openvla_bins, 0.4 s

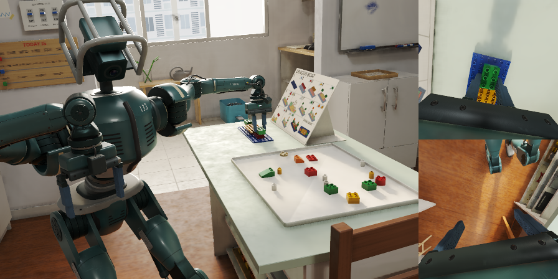R -249 136 859, 7 95 31, 72 -26 65, 110. L 228 -48 1757, 9 98 19, -97 13 -18, 31. Base. Camera 558, -7 -95 -31

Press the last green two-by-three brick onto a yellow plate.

128 128 128 128 128 128 255 128 130 129 128 128 128 1 128 128 128
